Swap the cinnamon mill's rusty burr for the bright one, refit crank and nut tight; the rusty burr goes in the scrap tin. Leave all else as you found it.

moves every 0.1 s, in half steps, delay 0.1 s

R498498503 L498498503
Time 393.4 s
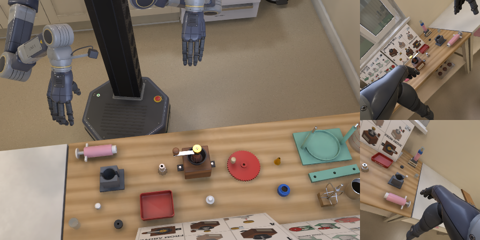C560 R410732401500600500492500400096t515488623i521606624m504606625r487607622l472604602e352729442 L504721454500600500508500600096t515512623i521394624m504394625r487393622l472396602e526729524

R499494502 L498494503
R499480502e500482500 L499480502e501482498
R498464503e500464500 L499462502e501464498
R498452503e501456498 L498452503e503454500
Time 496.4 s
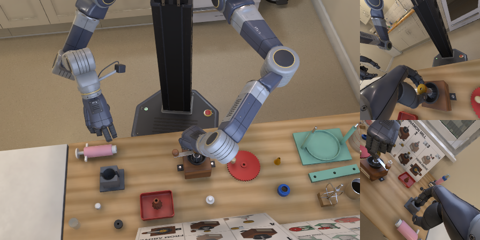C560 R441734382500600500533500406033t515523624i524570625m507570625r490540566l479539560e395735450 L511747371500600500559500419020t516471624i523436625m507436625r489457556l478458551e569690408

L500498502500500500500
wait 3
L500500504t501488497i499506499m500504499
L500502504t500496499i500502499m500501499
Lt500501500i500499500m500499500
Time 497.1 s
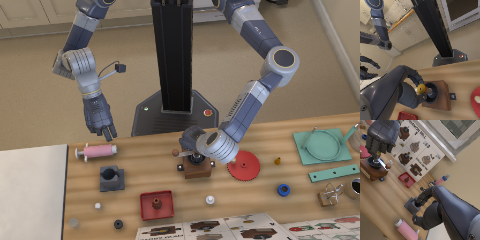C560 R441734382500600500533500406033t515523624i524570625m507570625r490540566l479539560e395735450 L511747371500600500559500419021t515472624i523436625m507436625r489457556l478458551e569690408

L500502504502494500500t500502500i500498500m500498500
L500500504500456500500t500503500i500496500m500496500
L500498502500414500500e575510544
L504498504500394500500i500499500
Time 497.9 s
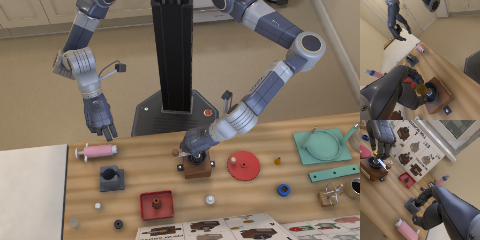C560 R442734382500600500533500406033t515523624i524570625m507570625r490540566l479539560e395735450 L511747371501600500598499520030t514476624i524432625m507430625r490459558l478460552e593688426

L500498504500428500500i500498500r500501506l501501506e519438516
L500498502498436500500r500501505
L500498502498440500500r500501505l500501504e490426493
L500498504500444502500r500500502l500500502e479430486
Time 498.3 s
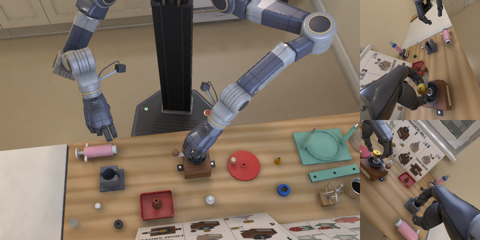C560 R441734382500600500533500406033t515523624i524570625m507570625r490540566l479539560e395735450 L511747371501600500576499565031t514476624i524430625m507430626r490460565l479461558e595673428

L498500504500444502500r500500501
L498500504500444500500
L500498502500436500500
L500498500500422500500e473530466
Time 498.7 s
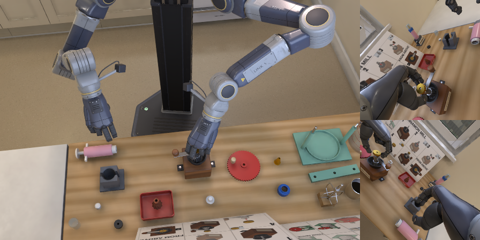C560 R441734382500600500533500406033t515523624i524570625m507570625r490540566l479539560e395735450 L511747372500600501540499592031t514476624i524430625m507430626r490460566l478461559e591670424

L500498500500412500500
L498498500500402500500e429524438
L498500500500394498500
L500500502500392498500e408530441
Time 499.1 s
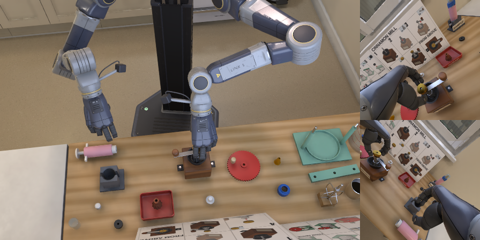C560 R441734382500600500533500406033t515523624i524570625m507570625r490540566l479539560e395735450 L511747371499600500469500595031t514476624i524430625m507430626r490460566l478461559e578676412

L500500504500392498500
L500500504502392498500e409516459
Re500500500 L502502506502392498500e406474467
L502500504502392498500e408450475
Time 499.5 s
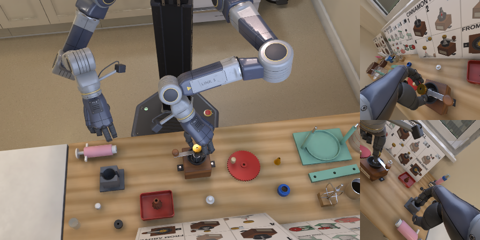C560 R441734382500600500533500406033t515523624i524570625m507570625r490540566l479539560e395735450 L511747371500600500409500542031t514476624i524430625m507430626r490460566l478461559e558678403

L500498504502392498500e417446485
L500496504502392500500e426454492
L498496502500402500500e440468497
L500496500500442502500
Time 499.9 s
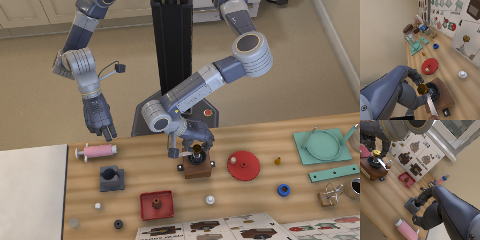C560 R441734382500600500533500406033t515523624i524570625m507570625r490540566l479539560e395735450 L511747372501600500407501464031t514476624i524430625m507430626r490460566l478461559e543668401

L500498502500482502500
hold
hold
Lt501495500i500504500m500506500
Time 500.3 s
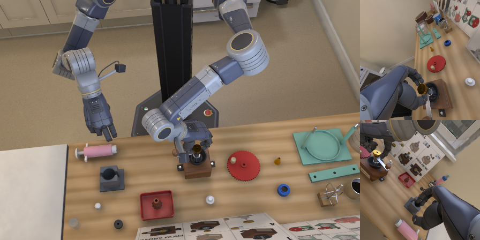C560 R441734382500600500533500406033t515523624i524570625m507570625r490540566l479539560e395735450 L511747372500600500410500456031t514476624i524430625m507430626r490460566l478461559e542668401

Lt501489500i500511500m500512500
Lt500492500i500509500m500508499
L502498502500506500500t500496499i500500499m499500499
L502500500500544500500t501490496i499501498m499502497r500500497l501500498e500480504
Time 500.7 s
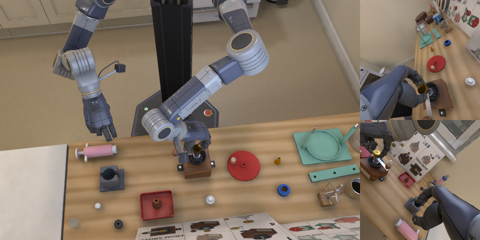C560 R441734382500600500533500406033t515523624i524570625m507570625r490540566l479539560e395735450 L511747372500600500409500458022t515473625i524435626m507436626r490460566l478461559e543668401

L502500500500582500500t502483494i499505497m499505496
L504498502500598500500t501485495m500506497r500500497l501500497e523458512
L504496500500600500500t501485496i499508498m500507498r500500497
L504496500500600500500l501500498
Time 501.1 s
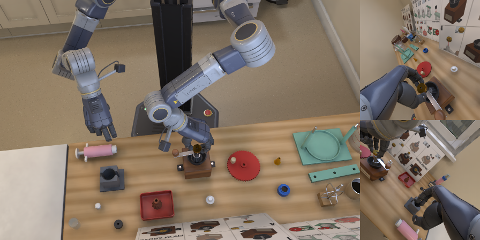C560 R441734382500600500533500406033t515523624i524570625m507570625r490540566l479539560e395735450 L511747372500600501404500526020t515470624i524434625m506436624r490460562l479461556e547659404

L502498500500600502500r500500497l500500498e565480519
L502498500498600502500l500500498
L500498500498600500500r500499497l500500498e588496529
L500498500500600500500
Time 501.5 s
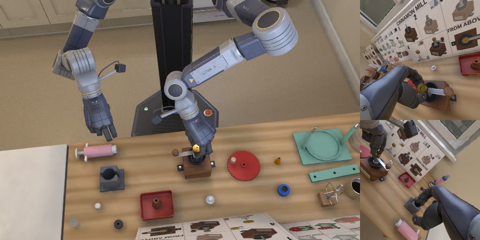C560 R441734382500600500533500406033t515523624i524570625m507570625r490540566l479539560e395735450 L511747372500600501450500586020t515471624i524435625m506437625r490460559l479461554e563656409

L500498502500600502500m500505498r500499498l500499498e599512546
L498498502500594502500t501486496i499506499r500499498e600534550
L498498502500588502500t501485495i499508498e590544551
L498498502500578502500t501488496i499507498m501504498r500499499l500499499e565530543
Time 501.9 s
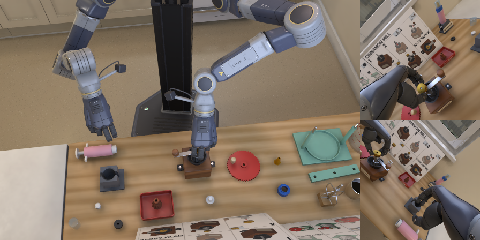C560 R442734382500600500533500406033t515523624i524570625m507570625r490540566l479539560e395735450 L511747372500600501520499598020t515470624i524434625m506436625r490459557l478460552e584661420

L498500504498566500500t501486496i499508498m501505498r500499499e542522531
L496498504498560500500t501488497i499507499l500499499e526516522
L496498504500558502500t501490498i499506499m500504499r500499499e515506515
L498498504500556502500
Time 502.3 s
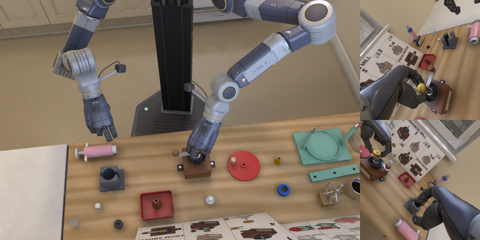C560 R441734382500600500533500406033t515523624i524570625m507570625r490540566l479539560e395735450 L511747371500600500563500578020t513471624i524435625m506436625r490458556l478458551e591664426

L498498504500554500500t503489497
L498500504500552500500i499505498
L498500504500556500500
L498500506500566500500t502487496i499506498
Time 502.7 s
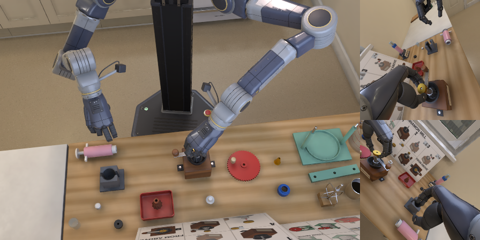C560 R442734382500600500533500406033t515523624i524570625m507570625r490540566l479539560e395735450 L511747371500600500588500547021t515471624i524434625m506436625r490457556l478458551e594675427

L498500506500576500500t502486496i499507498m500505498e483568481
L498500506500586500500t502485496i499508498m500506498
L498500506500596498500e444534447
L498500506500602498500
